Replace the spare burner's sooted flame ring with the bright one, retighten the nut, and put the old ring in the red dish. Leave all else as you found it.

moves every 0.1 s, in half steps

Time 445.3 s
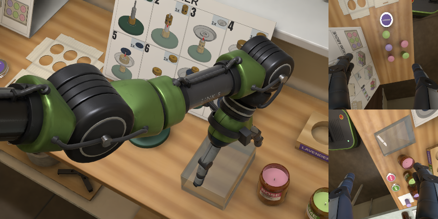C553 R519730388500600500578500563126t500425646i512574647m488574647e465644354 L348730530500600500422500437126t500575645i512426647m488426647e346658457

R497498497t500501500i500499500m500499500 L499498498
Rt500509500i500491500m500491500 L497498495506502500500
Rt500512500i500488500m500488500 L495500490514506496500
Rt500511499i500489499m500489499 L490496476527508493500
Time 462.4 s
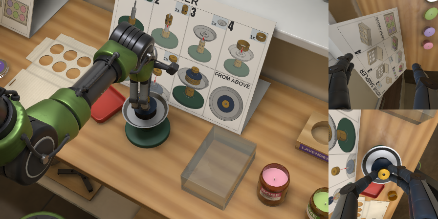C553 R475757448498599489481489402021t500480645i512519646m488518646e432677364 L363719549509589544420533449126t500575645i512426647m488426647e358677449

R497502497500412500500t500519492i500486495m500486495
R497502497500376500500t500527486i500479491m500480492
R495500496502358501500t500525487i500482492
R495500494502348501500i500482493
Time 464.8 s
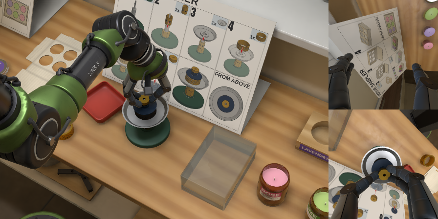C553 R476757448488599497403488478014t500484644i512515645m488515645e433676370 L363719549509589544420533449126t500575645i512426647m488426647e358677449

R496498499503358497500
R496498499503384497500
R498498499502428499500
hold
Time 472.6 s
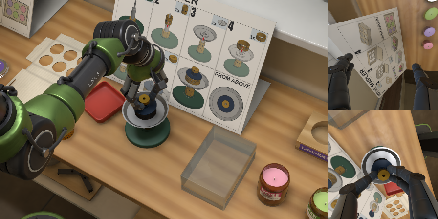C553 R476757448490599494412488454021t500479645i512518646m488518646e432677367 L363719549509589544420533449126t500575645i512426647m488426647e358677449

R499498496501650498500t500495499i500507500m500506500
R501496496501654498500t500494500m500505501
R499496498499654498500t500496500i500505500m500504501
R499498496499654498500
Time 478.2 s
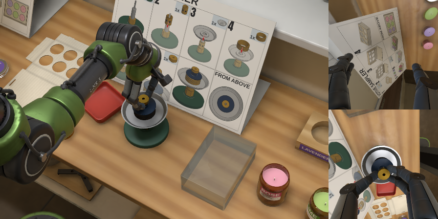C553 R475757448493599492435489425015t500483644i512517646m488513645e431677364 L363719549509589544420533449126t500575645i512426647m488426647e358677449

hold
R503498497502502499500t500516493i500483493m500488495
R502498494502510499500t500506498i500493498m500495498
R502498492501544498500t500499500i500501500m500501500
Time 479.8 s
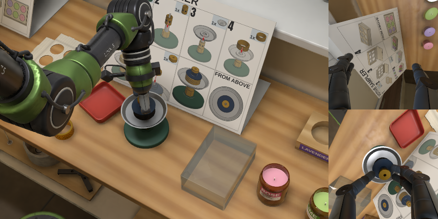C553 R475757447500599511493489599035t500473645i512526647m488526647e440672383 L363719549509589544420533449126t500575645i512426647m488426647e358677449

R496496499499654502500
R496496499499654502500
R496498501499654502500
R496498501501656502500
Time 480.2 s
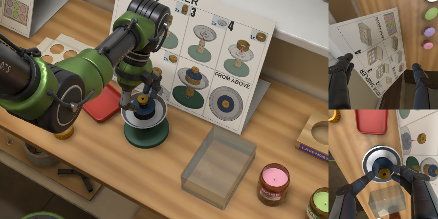C553 R474756447509599507572489568035t500473645i512526647m488526647e443671383 L363719549509589544420533449126t500575645i512426647m488426647e358677449

R498498501502656501500
R498498499502656501500
R500496500502654501500
R500498500502654501500
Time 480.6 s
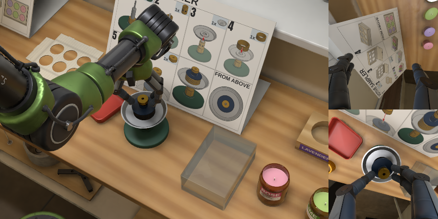C553 R474756447511599498598489486035t500473645i512526647m488526647e441674376 L363719549509589544420533449126t500575645i512426647m488426647e358677449

R502498501502654501500
R504498501502656501500
R504498501502656499500t500501500i500498500m500498500
R504498501503650497500t500505500i500494500m500494500
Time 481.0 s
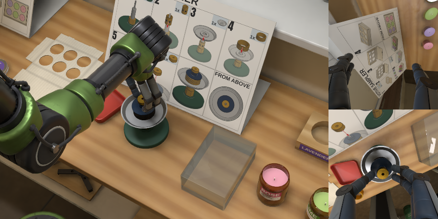C553 R475756447505599489551488415035t500474645i512525647m488526647e436676368 L363719549509589544420533449126t500575645i512426647m488426647e358677449

R502498501503642497500
R504498501503620497500t500505500i500494500m500494500
R502498501503578497500t500505500i500495500m500495500
R502498501503524497500t500505499i500496499m500497499
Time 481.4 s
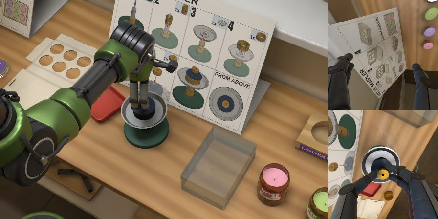C553 R475756448497599489482489402023t500479646i512519647m488519647e432677364 L363719549509589544420533449126t500575645i512426647m488426647e358677449

R499500498501460498500t500513495i500491496m500491496
R497502497500412500500t500514494i500490496m500490496
R497500497500378500500t500515493i500490496m500491496
R495500494502358501500t500521490i500486494m500486494
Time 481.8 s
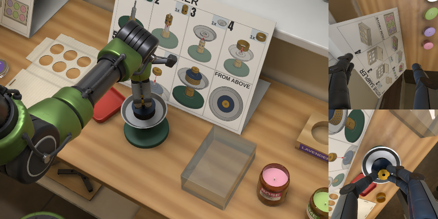C553 R475756448502599489517488402016t500482644i512515645m488515645e433677365 L363719549509589544420533449126t500575645i512426647m488426647e358677449

R495498494502348501500t500524488i500483493m500483493
R496498493501344502500t500524488i500483493
R496498493499344502500
R497498491499344502500
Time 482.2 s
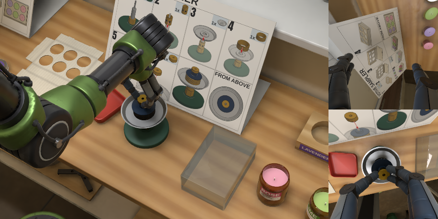C553 R474756448510599495585488449015t500483644i512515645m488514645e438675372 L363719549509589544420533449126t500575645i512426647m488426647e358677449

R498498491499342502500
R498498491497342503500
R501498490497344503500
R501498490498344501500
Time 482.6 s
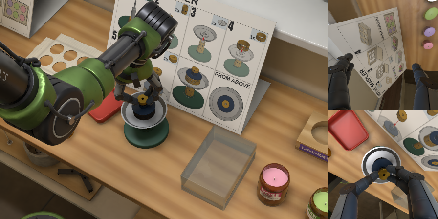C553 R474756447511599505593488535015t500483643i512515645m488515645e442672380 L363719549509589544420533449126t500575645i512426647m488426647e358677449

R503498490498344501500
R502496492498344499500
R504498493496346499500
R504498493496346499500
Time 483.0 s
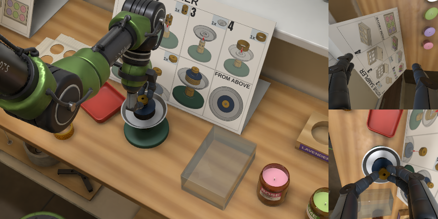C553 R475756447503599511530488595014t500483643i512515645m488515645e441671384 L363719549509589544420533449126t500575645i512426647m488426647e358677449

R504498495498346499500i500481491m500483492
R504498495498346499500
R503498497498346499500
R503498497499344498500
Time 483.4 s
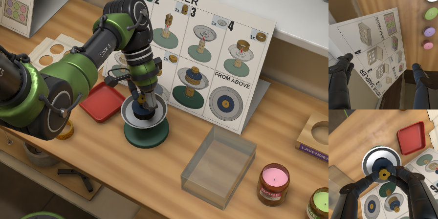C553 R475756447493599509446489583014t500484643i512516645m488515645e437673380 L363719549509589544420533449126t500575645i512426647m488426647e358677449

R502498499501344498500
R502498499501344498500
R501496498501346498500
R500496500502346499500
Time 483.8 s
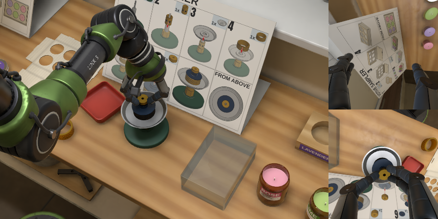C553 R475756448489599500401489510014t500484643i512515645m488515645e433676372 L363719549509589544420533449126t500575645i512426647m488426647e358677449

R498494499502352499500
R498492499504360499500
R498490499504386499500
R499494498504428499500t500521490i500482492m500482492
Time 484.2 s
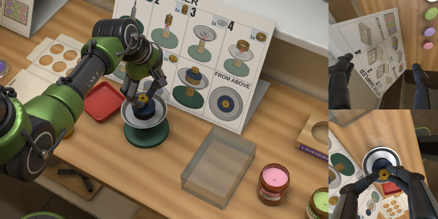C553 R475755448492599492424489435014t500484643i512515645m488515645e431677364 L363719549509589544420533449126t500575645i512426647m488426647e358677449

hold
R501498498502490501500
hold
hold
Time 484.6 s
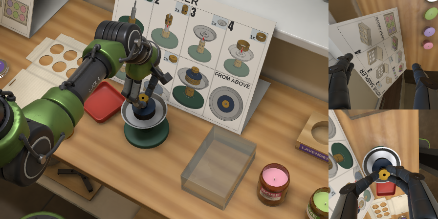C553 R475755448494599491435490425014t500484643i512515645m488515645e431677364 L363719549509589544420533449126t500575645i512426647m488426647e358677449

R499498498
R499496498
R499492498
R499484498
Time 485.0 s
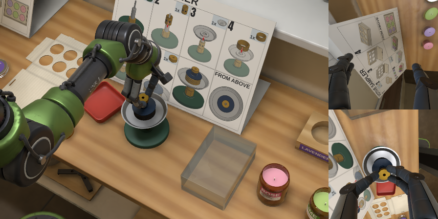C553 R475755448494599492435489425014t500484643i512515645m488515645e431677363 L363719549509589544420533449126t500575645i512426647m488426647e358677449

R499476498
R499470498
R497472497
R498476499
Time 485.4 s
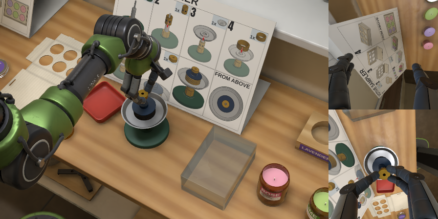C553 R475750448493599492435490425014t500484643i512515645m488515645e430677362 L363719549509589544420533449126t500575645i512426647m488426647e358677449

R498484499
hold
hold
hold
R496494493500506500500
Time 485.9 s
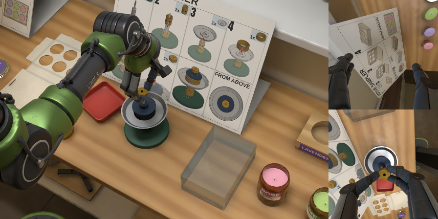C553 R475749448493599492435489425014t500484643i512515645m488515645e430677362 L363719549509589544420533449126t500575645i512426647m488426647e358677449

R491488487500516500500
R478488475500536500500
R467492465501556498500
R455500455499574498500
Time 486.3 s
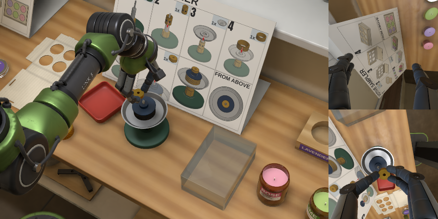C553 R472747445492599493423489437014t500484643i512515645m488515645e429678359 L363719549509589544420533449126t500575645i512426647m488426647e358677449

R450506452499586498500
R449514453498592499500
R450522458498594499500
R452534465498594499500
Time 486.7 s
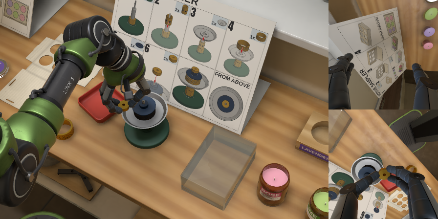C553 R464749437490599497402490482014t500484643i512515645m488515645e426678355 L363719549509589544420533449126t500575645i512426647m488426647e358677449

R454542472498594499500
R458552479500594500500
R461558484500594500500
R466568488502594501500
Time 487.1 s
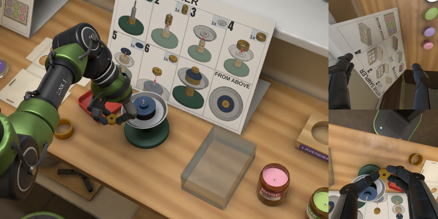C553 R457758434490599502407490535014t500484643i512515645m488515645e427678357 L363719549509589544420533449126t500575645i512426647m488426647e358677449

R469574491502592499500
R475588493502584499500
R479598494501572498500
R487596494500550500500
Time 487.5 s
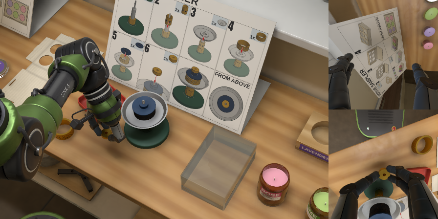C553 R452772433493599508435490575014t500484643i512515645m488515645e428677366 L363719549509589544420533449126t500575645i512426647m488426647e358677449

R493584496
R499558498t500520491i500481491m500481491
R499536498t500515494i500485494m500486494
R499516498t500505498i500495498m500495498
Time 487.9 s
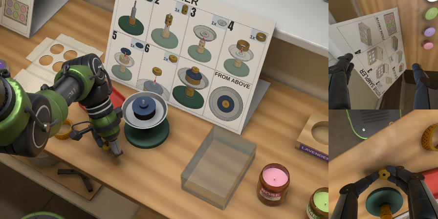C553 R451784433494600508444490582014t500484643i512515645m488515645e430675374 L363719549509589544420533449126t500575645i512426647m488426647e358677449

R499506498t500499500i500501500m500501500
Rt500498500i500502500m500502500
Rt500498500i500503500m500503500
Rt500497500i500504500m500504500
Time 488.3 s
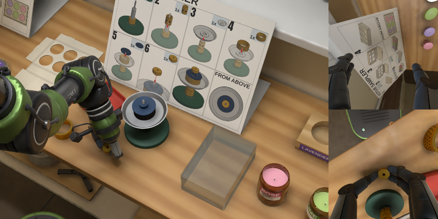C553 R451785432494599508444490582020t500480644i512518645m488518645e430675375 L363719549509589544420533449126t500575645i512426647m488426647e358677449

Rt500494501i500507501m500507501
hold
Rt500496501
Rt500497501i500502500
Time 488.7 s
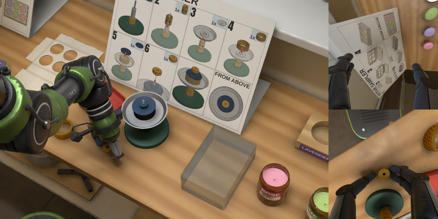C553 R451785433494599508444490582032t500475645i512525646m488524646e430675375 L363719549509589544420533449126t500575645i512426647m488426647e358677449

Rm500502500
Rt500497501i500501500
Rt500497501
Rm500500501
Rt500496502
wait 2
R501488496
R501470496t500496501
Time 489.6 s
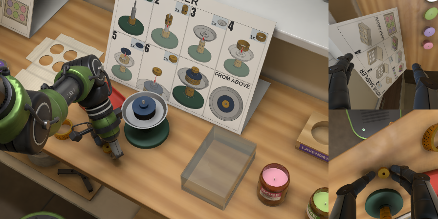C553 R451784433494600508444490582035t500473646i512525646m488525647e430675375 L363719549509589544420533449126t500575645i512426647m488426647e358677449

R509436497500492500500t500498500
R517406499499482498500t500498499i500504501m500504500
R535384500495466494500t500490499i500512501m500512500
R550376509493452494500t500487499i500515500m500515499
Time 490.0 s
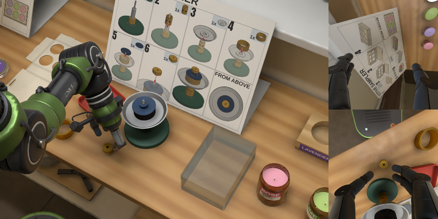C553 R454771433495600507437491577044t500468646i512529647m488529647e429677366 L363719549509589544420533449126t500575645i512426647m488426647e358677449

R569384527493440494500m500511500
R580400547493434494500
R586422561496432493500
R583442565498436493500m500501500
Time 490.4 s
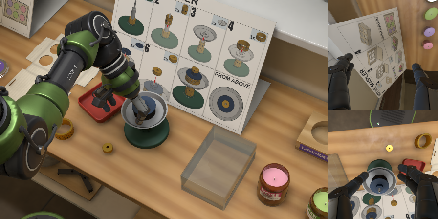C553 R466754439496600502414496550065t500458645i512540647m488540647e430677366 L363719549509589544420533449126t500575645i512426647m488426647e358677449

R566466553499450496500
R543486536499466498500
R522496517501482498500
R508500507501492498500
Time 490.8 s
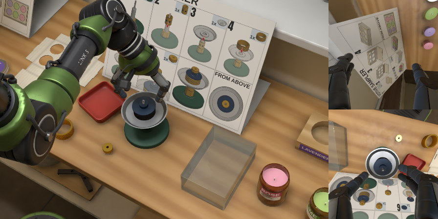C553 R475750447497600500404497529065t500458645i512541647m488540647e432676372 L363719549509589544420533449126t500575645i512426647m488426647e358677449

hold
hold
hold
R501512498
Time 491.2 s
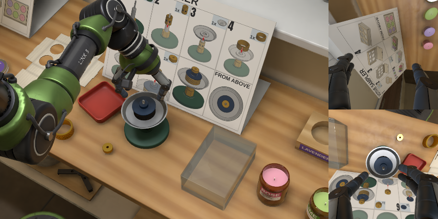C553 R475750447498600500404498527065t500458645i512541647m488541647e432676372 L363719549509589544420533449126t500575645i512426647m488426647e358677449

R501528498
R501540498
R499546498
R499546498
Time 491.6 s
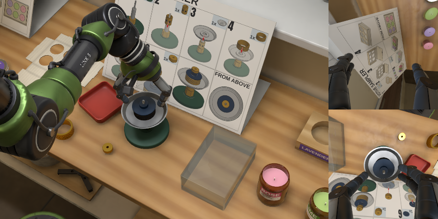C553 R475757447498600500404498527065t500458645i512541647m488541647e433675373 L363719549509589544420533449126t500575645i512426647m488426647e358677449

R499544498
R501536498
R499530498
R501522498
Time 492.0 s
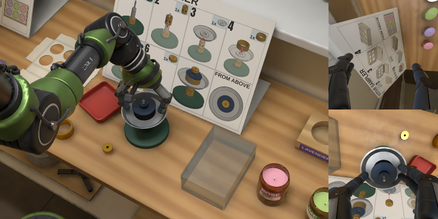C553 R475763447498600500404498528065t500458645i512541647m488541647e433675376 L363719549509589544420533449126t500575645i512426647m488426647e358677449

R499516498
hold
hold
hold
Rt500504500i500496500m500496500
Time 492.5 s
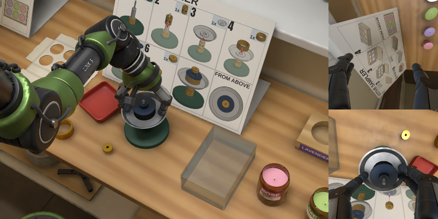C553 R475765447498600500404498527065t500458645i512541647m488540647e434674377 L363719549509589544420533449126t500575645i512426647m488426647e358677449

Rt500512500i500488500m500488500
Rt500509500i500492500m500493500
Rt500504500i500497500
Rt500506499i500495499m500495499
Rt500509498i500493499m500493498
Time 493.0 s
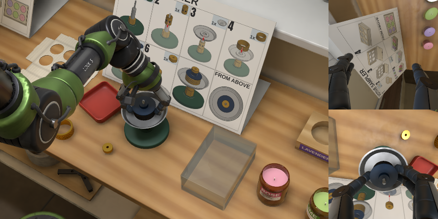C553 R475765447498600500404498527048t500467645i512532646m488532647e434674377 L363719549509589544420533449126t500575645i512426647m488426647e358677449

R501498498
R501490498t500509499i500493499m500493499
R501478498
R499462498
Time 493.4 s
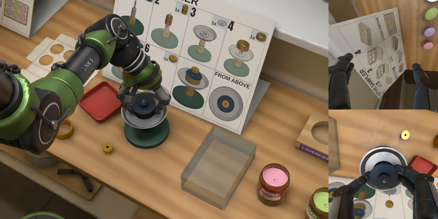C553 R475763447498600500404498528047t500468645i512532646m488532647e434675376 L363719549509589544420533449126t500575645i512426647m488426647e358677449

R499450498m500492499
R499442498
R499440496
R501448498
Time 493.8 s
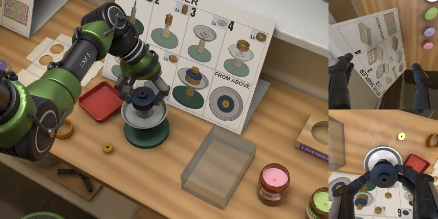C553 R475754447498600500404498527047t500468646i512532646m488532647e432675373 L363719549509589544420533449126t500575645i512426647m488426647e358677449

R501460498
R501476498
hold
hold
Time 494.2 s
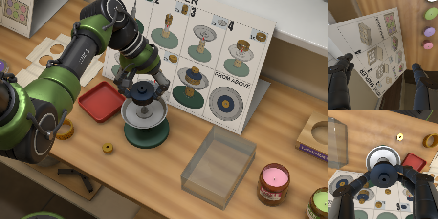C553 R475750447498600500404498527047t500468646i512532646m488532647e432676372 L363719549509589544420533449126t500575645i512426647m488426647e358677449

hold
R504494487500492500500
R511492472500484500500
R521496444500468500500
R529504419502452501500
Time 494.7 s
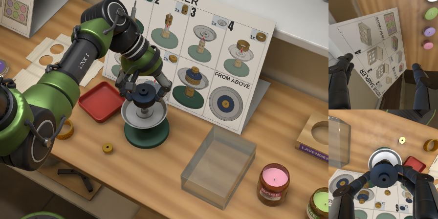C553 R477749444498600500402498520047t500468646i512532646m488532647e431677368 L363719549509589544420533449126t500575645i512426647m488426647e358677449

R529524396502438501500
R526544387502430499500
R518568393501424498500
R511586409501424498500
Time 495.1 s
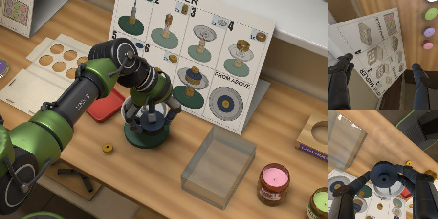C553 R481756427497600499402497482047t500468646i512532646m488532647e425678351 L363719549509589544420533449126t500575645i512426647m488426647e358677449

R507606435501436498500
R504620459501454498500
R500616479502474499500
R498598491
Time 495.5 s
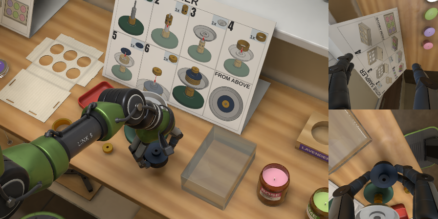C553 R482775418498600498412497453047t500468646i512532646m488532647e423678349 L363719549509589544420533449126t500575645i512426647m488426647e358677449

R499566496
R499542498t500507498i500495499m500495499
R499520498500500500500t500502500i500498500m500498500
Rt500499500i500501500m500501500
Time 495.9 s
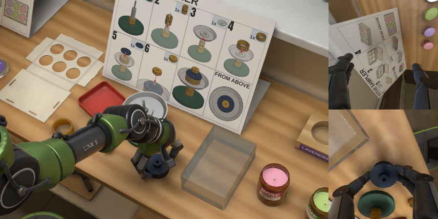C553 R482784418498600499413498451048t500467645i512532647m488532647e426678353 L363719549509589544420533449126t500575645i512426647m488426647e358677449

Rt500498500i500502500m500502500
Rt500497500i500503500m500503500
Rt500496500i500505500m500504500
Rt500493500i500506500m500506500
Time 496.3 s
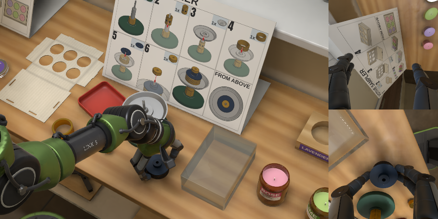C553 R482784418498600499413497451054t500464646i512535647m488535647e426678353 L363719549509589544420533449126t500575645i512426647m488426647e358677449

Rt500495500
hold
hold
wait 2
R501484498
